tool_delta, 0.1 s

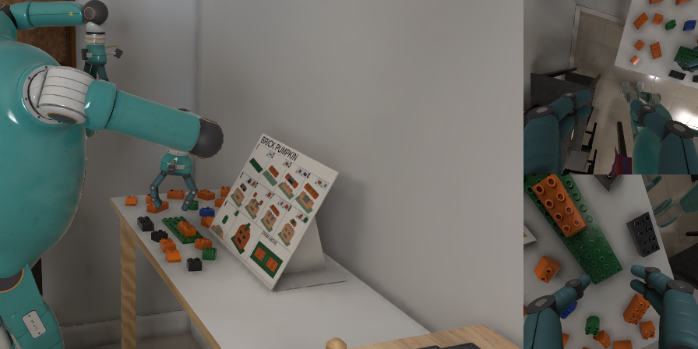R -224 626 1970, -11 99 0, -99 -11 4, 56, tips 0 -37 145, 12 36 147, -12 36 147. L -471 361 2171, 0 100 1, 57 1 -82, 55, tips 0 37 146, 12 -36 147, -12 -36 147. Base. Camera 681, 1 26 97, 100 -4 0

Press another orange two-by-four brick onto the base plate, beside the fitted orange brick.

R449531504506497528501t500500500i500499500m500500500 L500500500500500500501t500500500i500500500m500500500
